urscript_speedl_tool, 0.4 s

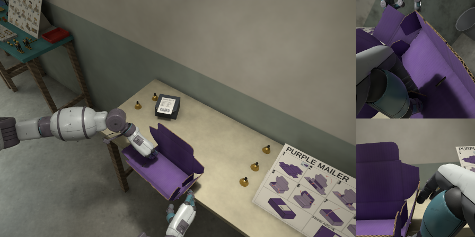R 37 934 393, -4 61 79, 73 -53 44, 49, tips 22 11 153, 21 105 154, 9 54 93. L -95 985 634, 32 92 22, -73 10 67, 0, tips 20 -47 153, 25 -63 155, 9 -56 78. Base. Camera 1809, 2 75 66, 100 -3 0

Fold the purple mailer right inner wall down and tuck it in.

speedl(in_tool([0.051, -0.016, 0.012, -0.05, -0.07, 0.07]), a=5) # right
rq_move(150) # right
set_thumb([0.000, 0.000, 0.000]) # right
set_index([0.000, 0.000, 0.000]) # right
set_middle([0.000, 0.000, 0.000]) # right
speedl(in_tool([0.000, 0.000, 0.000, 0.00, 0.00, 0.00]), a=5) # left
rq_move(255) # left
set_thumb([0.000, 0.000, 0.000]) # left
set_index([0.000, 0.000, 0.000]) # left
set_middle([0.000, 0.000, 0.000]) # left
set_base([0.000, 0.000, 0.000])
